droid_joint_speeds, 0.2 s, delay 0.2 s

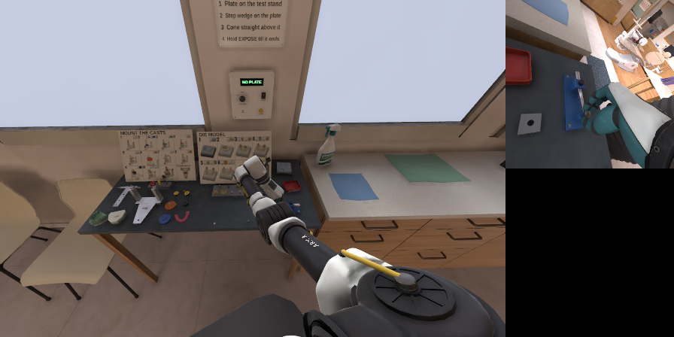R joints 47 4 36 -20 -112 139, 491 -357 66, 0 0 -100, -83 -56 0, 11, tips 15 34 124, 23 60 125, 7 59 126, -10 40 66, -22 39 60. Torso joints 458. Base. Head -26 41. Camera 69 -40 728, 68 -32 -66, -43 -90 0

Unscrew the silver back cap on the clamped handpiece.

[-0.19, -0.04, 0.32, -0.22, 0.05, -0.45, 1.00, 0.004, 0.012, -0.005, 0.001, -0.004, 0.000, -0.001, -0.011, -0.005, 0.000, 0.000, -0.010, 0.005, 0.000, -0.010, 0.000, 0.000, 0.000, 0.00, 0.00, 0.00]
